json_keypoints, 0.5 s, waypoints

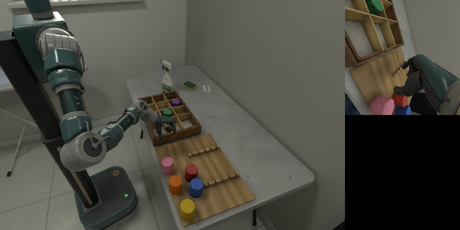R 385 -305 141, 10 -45 -89, 98 20 1, 39, tips 15 10 125, 15 84 126, 6 43 74, -10 41 66, -21 39 59. Base. Camera 47 -879 815, 41 66 -63, 85 -53 0
{"arm": {"points": [372.4, -251.3, 247.1, 355.9, -310.8, 140.1, 413.6, -299.3, 140.9], "thumb": [14.7, 9.7, 124.8], "index": [15.1, 83.8, 125.8], "middle": [6.2, 43.3, 74.2], "ring": [-10.0, 40.5, 66.1], "little": [-21.0, 39.3, 59.5]}, "base": [0.0, 0.0, 0.000]}

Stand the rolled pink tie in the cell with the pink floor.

{"arm": {"points": [316.8, -331.8, 229.4, 293.3, -388.9, 122.4, 351.9, -383.9, 123.0], "thumb": [14.9, 9.4, 124.8], "index": [15.1, 83.1, 125.8], "middle": [6.2, 43.4, 73.7], "ring": [-10.1, 40.5, 65.4], "little": [-21.0, 39.4, 59.0]}, "base": [0.0, 0.1, 0.000]}
